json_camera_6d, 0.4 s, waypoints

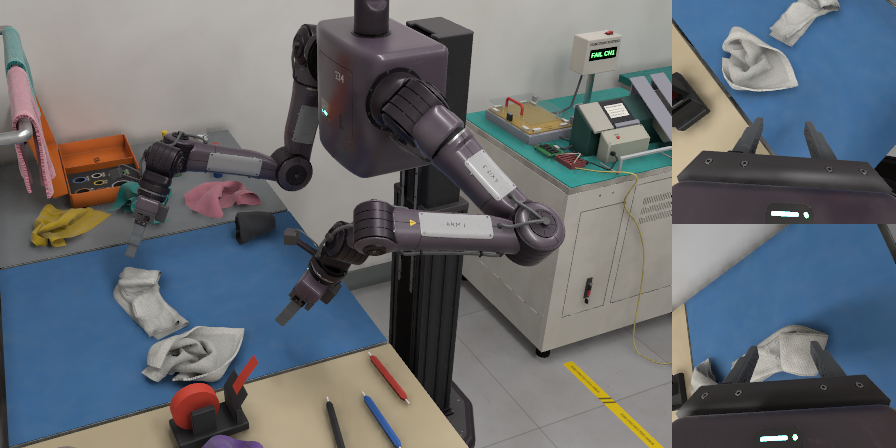R -448 54 1638, -35 93 6, -19 -13 97, 75. L -88 161 1421, -53 61 59, 35 -47 81, 59. Base. Camera 1744, -1 -86 -50
{"right": {"position": [-0.448, 0.054, 1.638], "rotation": [-0.917, -0.330, -0.225, -0.192, -0.130, 0.973], "gripper": 0.075}, "left": {"position": [-0.088, 0.161, 1.421], "rotation": [-0.773, -0.634, -0.036, 0.349, -0.472, 0.809], "gripper": 0.059}, "base": [0.000, 0.000, 0.000]}

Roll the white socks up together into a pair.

{"right": {"position": [-0.445, 0.067, 1.682], "rotation": [-0.931, -0.365, -0.027, 0.029, -0.148, 0.989], "gripper": 0.072}, "left": {"position": [-0.088, 0.161, 1.422], "rotation": [-0.773, -0.634, -0.036, 0.349, -0.472, 0.810], "gripper": 0.059}, "base": [0.000, 0.000, 0.000]}
